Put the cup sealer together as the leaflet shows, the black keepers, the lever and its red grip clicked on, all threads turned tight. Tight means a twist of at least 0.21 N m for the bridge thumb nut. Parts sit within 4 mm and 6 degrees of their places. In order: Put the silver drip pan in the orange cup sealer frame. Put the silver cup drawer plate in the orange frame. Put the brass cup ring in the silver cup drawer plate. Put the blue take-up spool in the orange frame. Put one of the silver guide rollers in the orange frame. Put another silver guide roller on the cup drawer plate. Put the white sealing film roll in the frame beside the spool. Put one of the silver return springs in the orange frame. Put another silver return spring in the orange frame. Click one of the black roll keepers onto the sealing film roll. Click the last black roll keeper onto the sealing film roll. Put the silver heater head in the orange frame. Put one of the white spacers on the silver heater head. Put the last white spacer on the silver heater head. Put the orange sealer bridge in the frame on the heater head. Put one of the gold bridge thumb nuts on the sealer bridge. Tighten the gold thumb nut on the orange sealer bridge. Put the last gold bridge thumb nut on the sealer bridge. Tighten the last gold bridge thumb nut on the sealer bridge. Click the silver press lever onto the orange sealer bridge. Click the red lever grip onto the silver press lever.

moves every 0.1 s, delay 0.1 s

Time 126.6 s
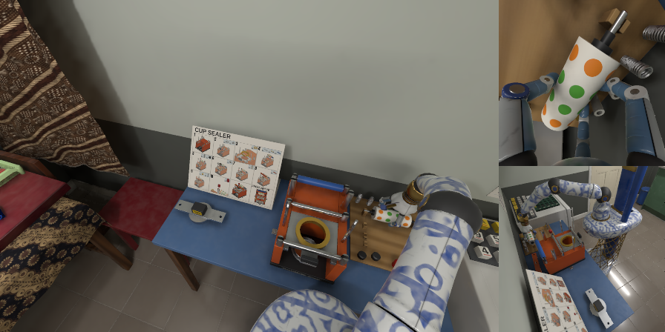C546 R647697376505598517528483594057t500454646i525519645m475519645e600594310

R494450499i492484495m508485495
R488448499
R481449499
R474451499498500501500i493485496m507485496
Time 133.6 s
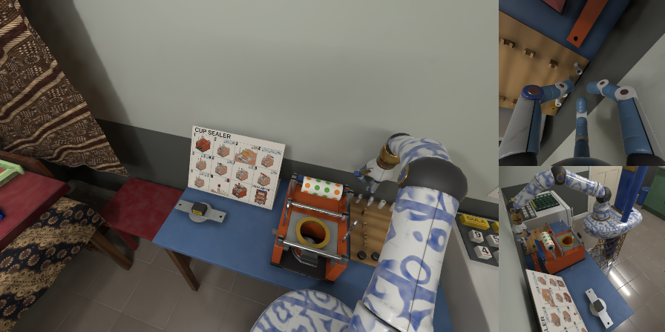C546 R620672393506598519527480594025t500477646i516509645m483510645e582576315

R505535503
R502524503
R500513501
hold
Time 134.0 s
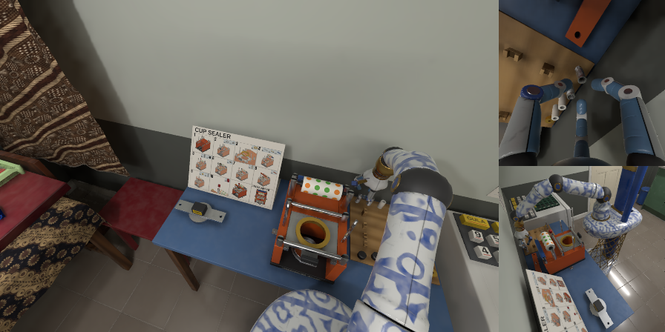C546 R622686395506598519527480594035t500475647i522513647m478512647e585586318

hold
hold
hold
R500510502t500505500i496497500m504498500
R500520504501501501500
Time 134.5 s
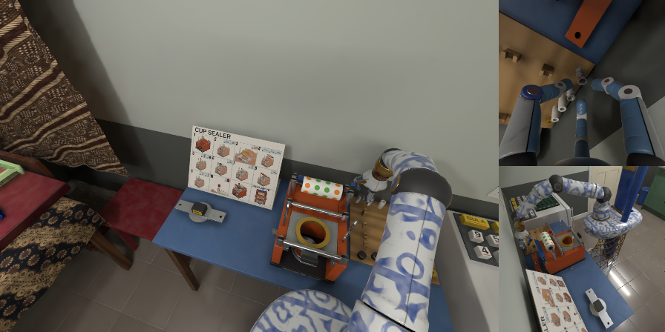C546 R622686395507598520527479594035t500475647i522513647m478512647e585586318

R501522505t500505500i495497500m505498500
R501517504500500500500t500505500i495497500m505498500
R500510502t500505500i495498500m505497500
Rt500505500i495497500m505497500
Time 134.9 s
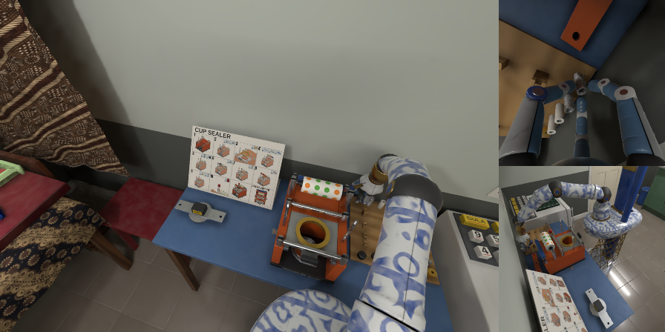C546 R622694397506598520528479594023t500481647i517510647m483510647e586594321

R500499500t500505500i495497500m505497500
Rt500501500i497498500m502498500
Rt500505497i493496496m507496496
Rt500510495i487493492m513493492
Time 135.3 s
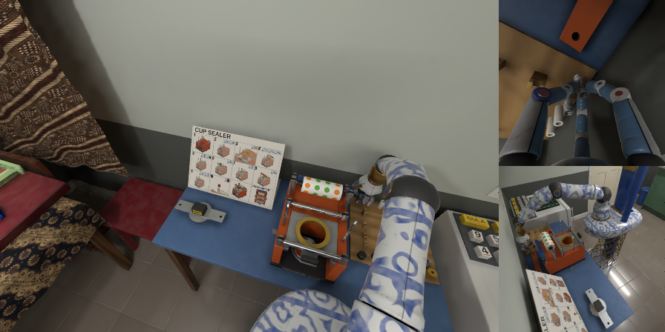C546 R622695397506598520528479594016t500485647i514508648m486508648e586595321

Rt500514493i483491489m517491489
hold
R500497500m515492491
R500485500
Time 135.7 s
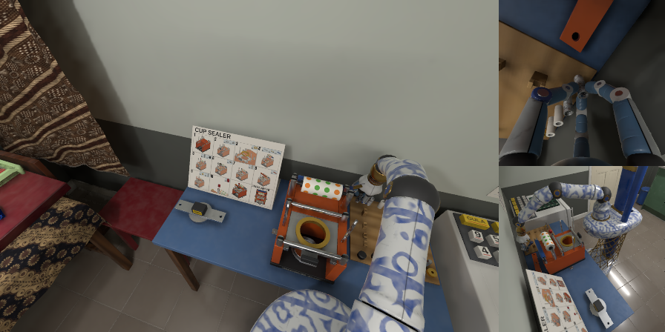C546 R622695397506598520528479594013t500486646i513507647m488507646e586595321

R500472500
R497462499
R493455498
R485452495
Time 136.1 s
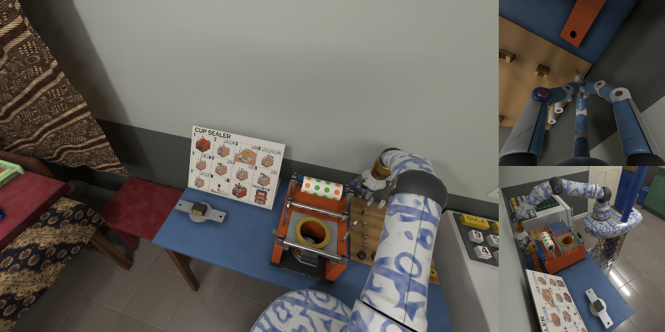C546 R622684397506598520528479594012t500486646i512507646m487506646e585587319

R478452493
R472454490i485490490m516494491
R468456488
R465459486
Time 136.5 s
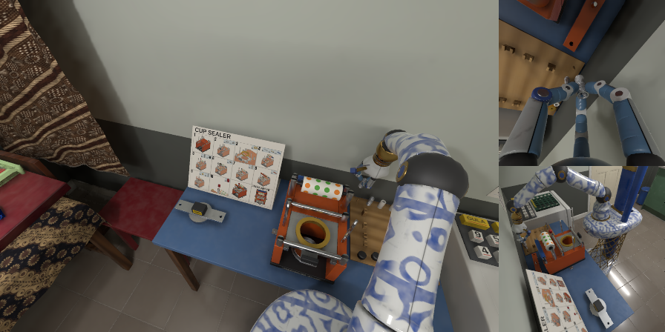C546 R613664394506598521528478594012t500486646i512507646m487506646e578570313

R464462485
R462464484
R460465483
R459466481
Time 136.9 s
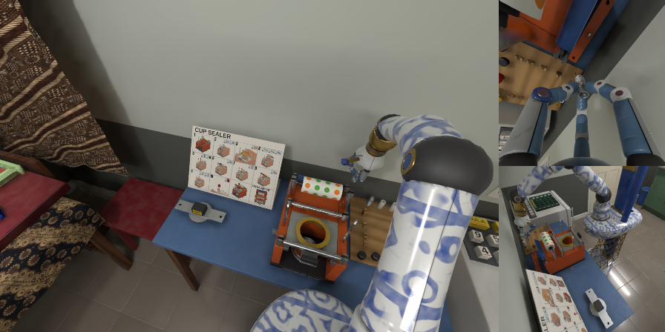C546 R598647387507598521528478593012t500486646i513507646m488507646e567554304

R459468480
R458471479
R457473478
R456475477499499500500i483492490m514492492
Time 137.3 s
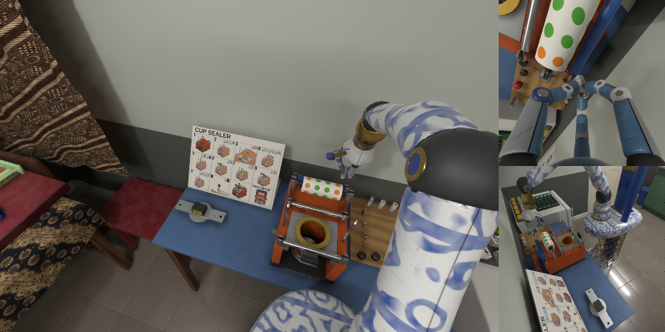C546 R580633378507598521528478593012t500486646i513506646m488507646e557542292

R455476476
R455478475
R455481474
R455483472
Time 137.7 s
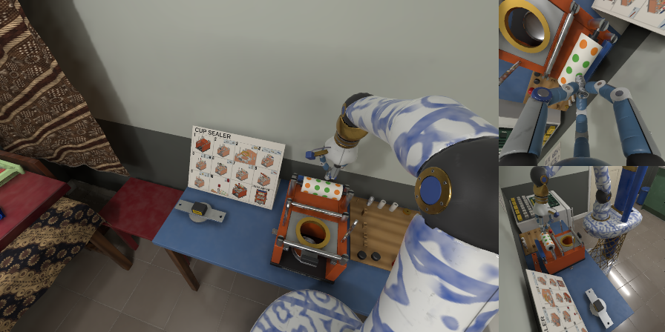C546 R561622368507597521527478594012t500486646i513507646m488507646e549535278

R455486471
R455490469
R456494469
R463500473
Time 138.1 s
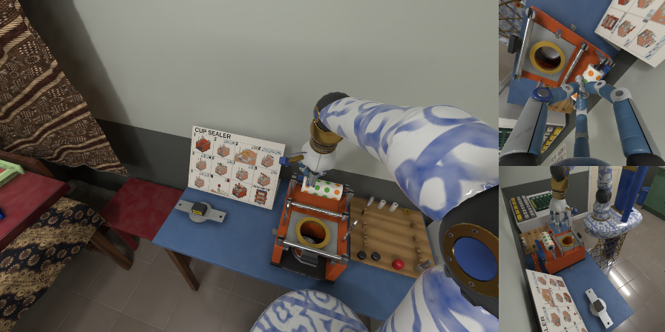C546 R541616355507598521527478594012t500486646i513507646m488507646e545532264

R472506478
R484512488i484491490m515494492
R494515496
R498510499
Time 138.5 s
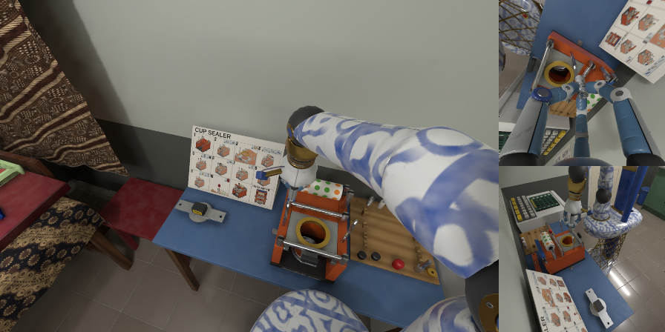C546 R530618346507598521527478594012t500486646i513507646m488507646e543531258

hold
R500500499
hold
hold
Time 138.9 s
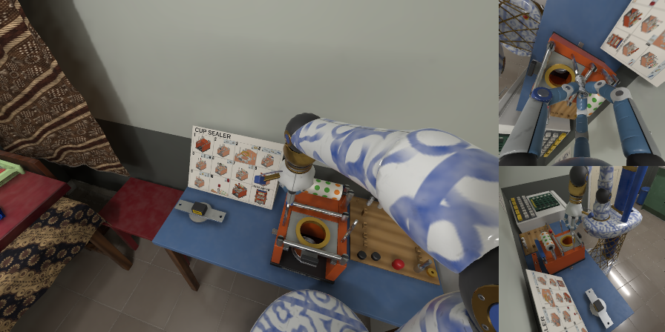C546 R529621345507598520527479594012t500486646i513507646m488507646e543531259

hold
hold
R500501501498500501500
R501503501496500502500
R501509501496500502500
